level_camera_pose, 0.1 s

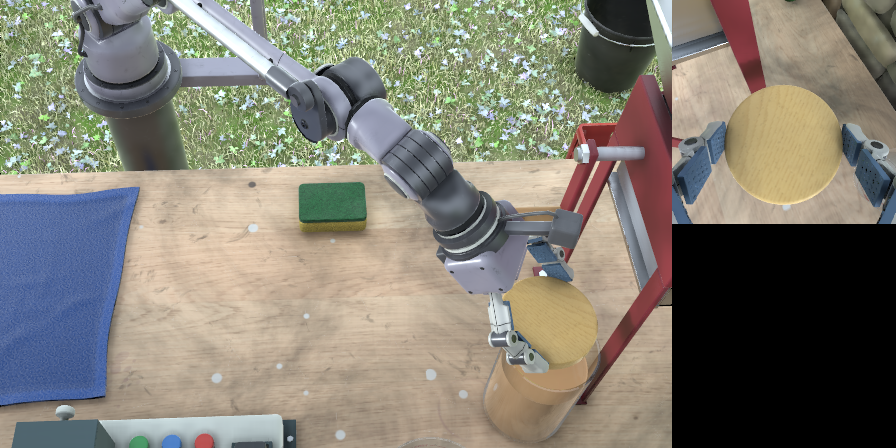R 220 704 358, 62 74 -26, -38 0 -92, 98. Camera 915, 0 83 56, 100 0 0
R555676340562574474462500408098

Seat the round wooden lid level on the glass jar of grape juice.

R555677339562574474461500408089
